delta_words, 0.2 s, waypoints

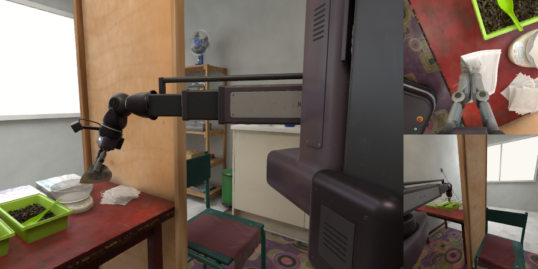R -309 182 687, -38 92 -10, -59 -16 79, 2. Camera 375, 0 12 99, 100 1 0

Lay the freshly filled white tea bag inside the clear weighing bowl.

R left 36 down 1 away 31 cw 6 close 2
